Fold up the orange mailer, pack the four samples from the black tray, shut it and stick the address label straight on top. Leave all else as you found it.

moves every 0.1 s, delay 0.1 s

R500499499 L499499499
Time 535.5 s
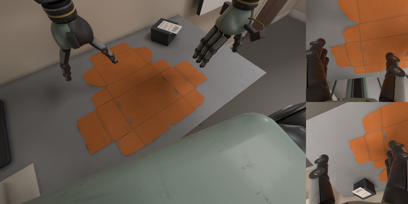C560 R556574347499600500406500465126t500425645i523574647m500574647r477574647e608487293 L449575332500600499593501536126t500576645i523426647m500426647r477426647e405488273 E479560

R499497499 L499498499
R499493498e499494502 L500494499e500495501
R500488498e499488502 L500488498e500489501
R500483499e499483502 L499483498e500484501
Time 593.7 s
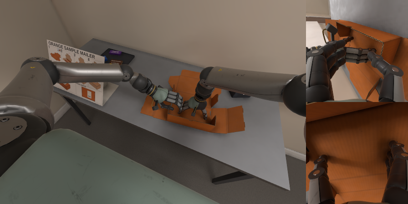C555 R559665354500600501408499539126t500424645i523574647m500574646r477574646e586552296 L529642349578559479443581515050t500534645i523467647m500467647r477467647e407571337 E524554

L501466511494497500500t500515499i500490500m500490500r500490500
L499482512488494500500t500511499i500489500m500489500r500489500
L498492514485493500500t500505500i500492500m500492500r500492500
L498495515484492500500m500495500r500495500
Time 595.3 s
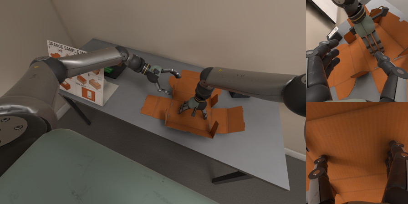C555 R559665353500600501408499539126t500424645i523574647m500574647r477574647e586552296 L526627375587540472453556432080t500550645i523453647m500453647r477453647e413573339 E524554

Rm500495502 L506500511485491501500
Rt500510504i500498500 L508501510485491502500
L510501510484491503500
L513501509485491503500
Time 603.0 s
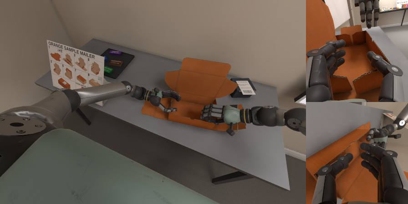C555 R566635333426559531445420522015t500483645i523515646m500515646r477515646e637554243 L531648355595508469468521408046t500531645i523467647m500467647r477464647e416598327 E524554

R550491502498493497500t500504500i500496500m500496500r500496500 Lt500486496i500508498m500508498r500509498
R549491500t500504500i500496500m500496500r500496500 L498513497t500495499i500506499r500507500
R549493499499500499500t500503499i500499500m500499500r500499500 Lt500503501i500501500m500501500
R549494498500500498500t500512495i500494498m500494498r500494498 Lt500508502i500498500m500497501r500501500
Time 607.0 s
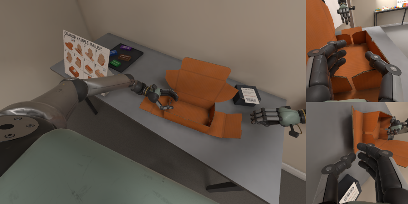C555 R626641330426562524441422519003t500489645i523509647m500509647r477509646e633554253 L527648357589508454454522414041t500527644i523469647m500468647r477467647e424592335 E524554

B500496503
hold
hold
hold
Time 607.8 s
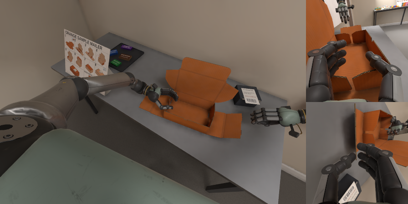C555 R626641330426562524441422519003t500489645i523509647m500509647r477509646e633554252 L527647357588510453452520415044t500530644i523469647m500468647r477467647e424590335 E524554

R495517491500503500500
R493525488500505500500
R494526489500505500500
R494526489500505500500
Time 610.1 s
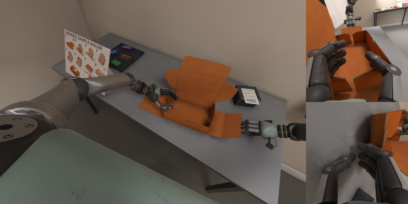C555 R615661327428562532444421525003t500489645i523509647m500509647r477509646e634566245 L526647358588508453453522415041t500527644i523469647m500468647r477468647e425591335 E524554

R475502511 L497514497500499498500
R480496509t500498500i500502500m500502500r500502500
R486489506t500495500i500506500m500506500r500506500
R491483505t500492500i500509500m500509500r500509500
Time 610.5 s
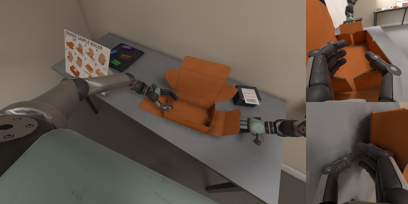C555 R605662331428562532444421525005t500488645i523510647m500510647r477510646e634567246 L527647358588508454453522414041t500527644i523469647m500468647r477468647e425591335 E524554

R491480505t500489500i500511500m500511500r500511500
R487480505t500488500i500512500m500512500r500511500
R485483506500500501500t500490500i500510500m500510500r500510500 L496514496500500498500
R483485507501500503500r500506500
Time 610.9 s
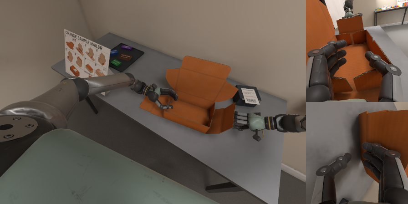C555 R600653333428562532444421525028t500477645i523522646m500522647r477522646e635564245 L526647358588509454453522415041t500527644i523469647m500468647r477468647e425591335 E524554

R482488508502500503500i500504500m500504500e500498502 L497514496
R480491509502500503500m500503500
R478493510501500503500i500502500m500503500
R477496510
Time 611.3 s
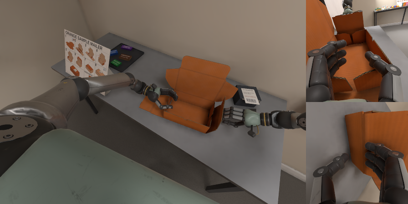C555 R592649336426558534447418523036t500472645i523526646m500526646r477526646e635563245 L526648358588509453453522415040t500527644i523469647m500468647r477468647e425591336 E524554

R477497511501500498500
R476497511501500494500
R481498509501500489500i500502501
R485500506502501485500
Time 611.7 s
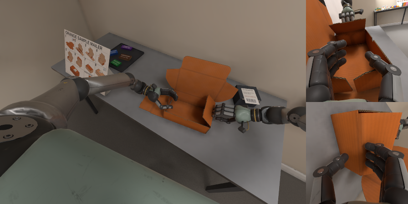C555 R583647341428561535443421522038t500472645i523525645m500527646r477526646e634563247 L526648358588509453453522415040t500527644i523469647m500468647r477468647e425591336 E524554

R489502504502502483500m500499500
R492504502502502481500e500487504
R495505501503503481500e499485507
R496504501503503481500i500498501e498488507
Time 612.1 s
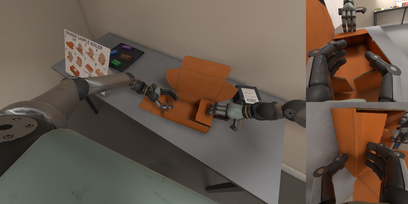C555 R580648342446575538426436521038t500472645i523530647m500527646r477526646e635557249 L526647358588508453453522415040t500526644i523469647m500468647r477468647e425591336 E524554

R497504501504504481500
R497506500504504481500i500496500
R498506500504505482500i500495499
R498507500505505482500i500494499
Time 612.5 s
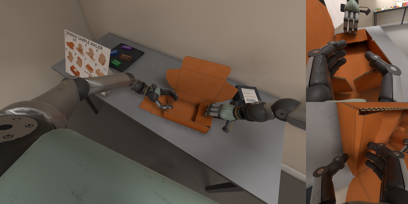C555 R579649343470584546413456523037t500472645i523530648m500527646r477526646e634554251 L526648358588508453453522415040t500526644i523469647m500468647r477468647e425591336 E524554

R499508501505506482500
R500509501505507482500i500495499
R501511500504507482500
R502514500503507483500i500496499
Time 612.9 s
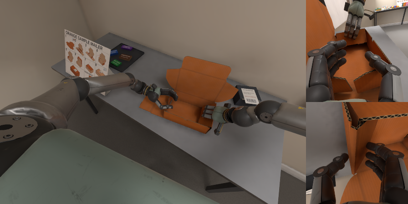C555 R579652344496584554407477529037t500472645i523527647m500527646r477526646e631555257 L527648358588508453453522415040t500526644i523469647m500468647r477468647e426591336 E524554

R503519500500508485500i500496500e478510530
R503520500498508487500t500502500i500499500m500499500r500499500e476510531
R502513500498505491500t500505500i500500501m500495500r500496500
R502506499i500501500
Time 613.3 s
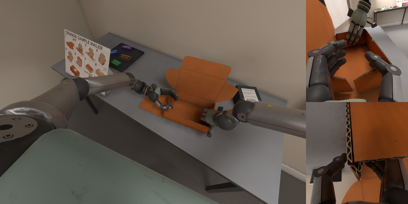C555 R580659344518583553408496538036t500473645i523527647m500526646r477526646e623558269 L527647358588508453453522415040t500526644i523469647m500468647r477468647e425591335 E524554

Rt500505500m500495500r500496500
R502501499500501499500t500505500m500501500r500496500
R502500500t500505500r500496500
R502500500499501499500t500505500r500501500
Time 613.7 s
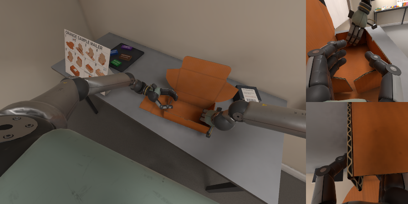C555 R580660343521583552408498540028t500479645i523528647m500525647r477521646e621559271 L526647358588508453453522415040t500526644i523469647m500468647r477468647e425591335 E524554

Rt500505500r500501500
R502501500t500505500
R502501500500500499500t500505500i500499500
R502501499t500505500
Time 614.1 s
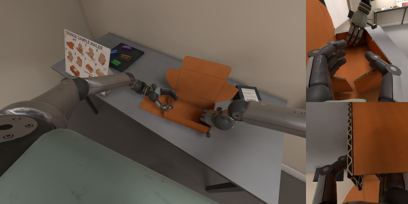C555 R581660343522583551408499540024t500484645i523529647m500526647r477523647e621559271 L527647358588508453453522415040t500526644i523469647m500468647r477468647e425591335 E524554

R502505499499501499500t500505500i500499500
R502509500t500505500
R501511500500500500500t500505500
R501512499t500505500r500499500
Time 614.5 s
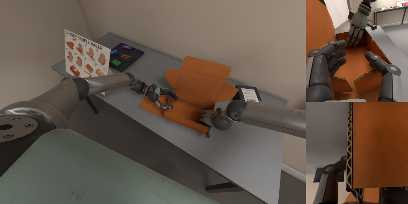C555 R581661344522583551409499541019t500490645i523528646m500526647r477523647e620560272 L527648358588508453453522415040t500526644i523469647m500468647r477468647e426591336 E524554

Rt500505497i500498500m500497499r500497499
R502511498t500508496i500496500m500495499r500495499
Rt500502499i500499501m500499500r500498500
Rt500499500i500500501m500501500r500501500
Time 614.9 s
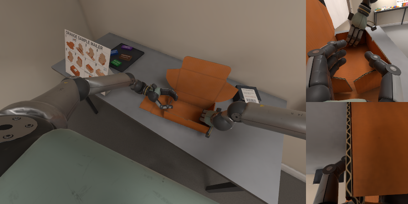C555 R581662344522583552409498541016t500491645i523528644m500525646r477522646e621561272 L527648359588508453453522415040t500526644i523469647m500468647r477468647e426591336 E524554

R502509498i500501501m500502500r500502500
Rt500498500i500502501m500502500r500502500
Rm500502500r500502500
Rt500496500i500504502m500504500r500503500
Rt500492500i500509503m500506500r500506500
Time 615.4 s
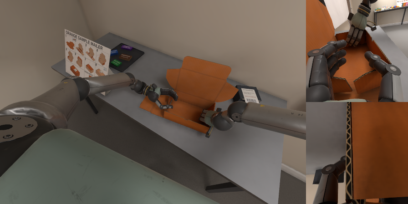C555 R581662344522583552409498541021t500488645i523528643m500527646r477525647e621561271 L527647358588508453453522415040t500526644i523469647m500468647r477468647e426591336 E524554

Rt500489500i500512504m500504500r500504500
Rt500488500i500513504m500501500r500501500
Ri500515505m500499500r500499500
Ri500516505m500498500r500498500
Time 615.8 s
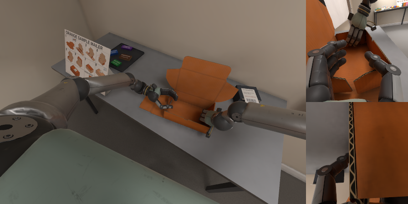C555 R582662344522583552409498541035t500479645i523530644m500532646r477529647e621561272 L527648359588508453453522415040t500526644i523469647m500468647r477468647e426591336 E524554

Ri500517505m500497500r500497500
R499508499i500518504m500497500r500497500
R499507499500500498500i500519504m500497500r500497500
R499499499505500496500i500521503
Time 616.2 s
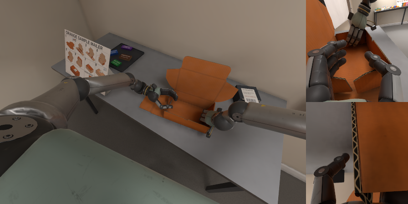C555 R582661344522583552409499541038t500474645i523531645m500530647r477527647e621560271 L527648359588508453453522415040t500526644i523469647m500468647r477468647e426591336 E524554

R499490499511500493500i500522503m500497500r500497500e500498501
R500482499514501492500
R500477499515501493500i500494499m500496500r500496499
R501478498514500494500i500486498m500495499r500498499
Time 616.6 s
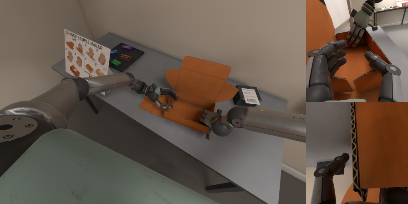C555 R581657343527574562409500541038t500474645i523552649m500530647r477525647e621559270 L527647358588508453453522415040t500526644i523469647m500468647r477468647e425591335 E524554

R501482498512500494500i500485498r500500499
R501489498508500496500i500490499m500494499r500501500
R500495499504500498500i500492500m500497500
R500498500i500492499m500500501
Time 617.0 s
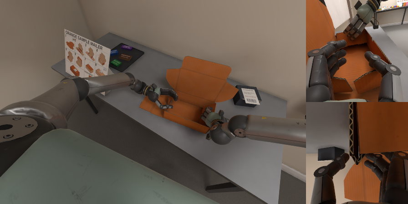C555 R582649343533560573409500541034t500474645i523539647m500526646r477524646e622556270 L526647358588508453453522415040t500526644i523469647m500468647r477468647e425591335 E524554

Ri500492499m500501500
Ri500492499m500499500
Rm500499500
Rt500502500i500497500m500498500r500499500
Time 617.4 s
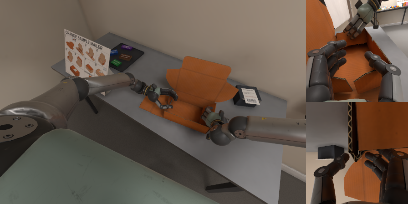C555 R582648343533559574409500541033t500474645i523536647m500525647r477524646e622556270 L527647358588508453453522415040t500526644i523469647m500468647r477468647e425591335 E524554

Rt500505500i500499500m500495500r500496500
Rt500505500i500501500m500495500
R501500500t500505500m500495500r500496500
Rt500505500m500499500r500496500
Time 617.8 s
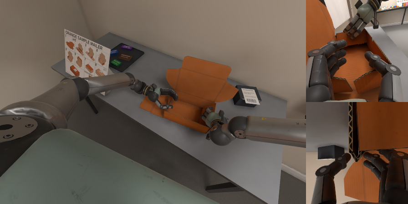C555 R582648343533559574409500541026t500478645i523537647m500522647r477521646e622556270 L526647358588508453453522415040t500526644i523469647m500468647r477468647e425591335 E524554

Rt500505500r500496501
Rt500505500m500500499r500496500
Rt500505500r500495500
Rt500505500r500494500
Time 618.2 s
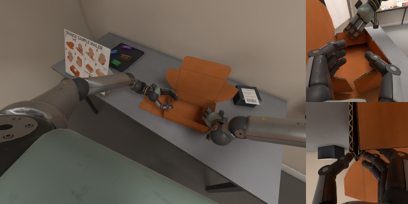C555 R582648343533559574409500541021t500483645i523538647m500522647r477517647e622556270 L526647358588508453453522415040t500526644i523469647m500468647r477468647e425591335 E524554

Rt500505500r500495500
Rt500505500m500500501r500495500
Rt500505500m500500501r500495500
Rt500505500m500499500r500495500
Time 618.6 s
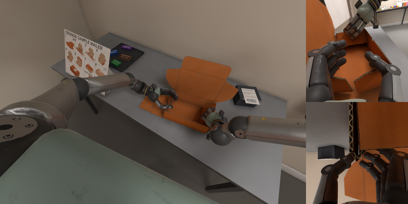C555 R582648343533559574409500541016t500489645i523538647m500523647r477510647e622556270 L526647358588508453453522415040t500526644i523469647m500468647r477468647e425591335 E524554

Rt500505500m500500499r500494500
Rt500503499i500498500m500496499r500499499
Rt500507496i500494499m500493498r500497498
Rt500512493i500491499m500490498r500496497
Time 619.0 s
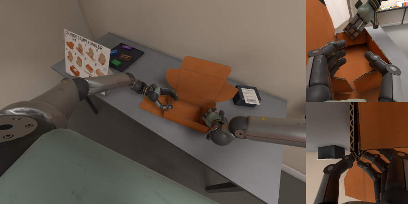C555 R582648343533559574409500541013t500492645i523538647m500522647r477506646e622556270 L526647358588508453453522415040t500526644i523469647m500468647r477468647e425591335 E524554

Rt500512493i500491499
Rt500512494i500493499m500490497r500496498
Rt500508497i500497500r500498500
Rt500506498i500499500m500491498r500500501
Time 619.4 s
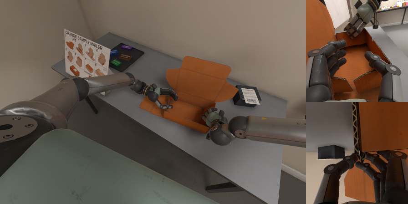C555 R582648343533559574409500541007t500496643i523531646m500521646r477501644e622556270 L526647358588508453453522415040t500526644i523469647m500468647r477468647e425591335 E524554

R500500499
Rt500507497m500491498r500499500
hold
hold
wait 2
